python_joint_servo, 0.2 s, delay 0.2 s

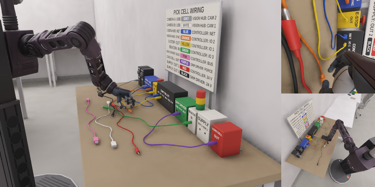R joints 32 107 -89 122 8 -69 83, 203 -572 17, -36 -59 -72, 85 -52 0, 11, tips 14 23 90, 15 56 91, 5 37 62, -8 33 56, -18 32 50. Torso joints 659. Base. Camera -673 -1133 417, 83 47 -30, 49 -87 -2
arm.servo_j([0.556, 1.860, -1.548, 2.137, 0.142, -1.202, 1.456])
arm.gripper.move(0.011)
arm.move_thumb(0.014, 0.023, 0.090)
arm.move_index(0.015, 0.056, 0.091)
arm.move_middle(0.005, 0.037, 0.062)
arm.move_ring(-0.008, 0.033, 0.056)
arm.move_little(-0.018, 0.032, 0.050)
torso.move(0.659)
base.move(0.000, 0.000, 0.000)

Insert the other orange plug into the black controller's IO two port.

arm.servo_j([0.544, 1.833, -1.584, 2.066, 0.114, -1.153, 1.499])
arm.move_index(0.015, 0.057, 0.091)
base.move(0.000, 0.000, -0.001)
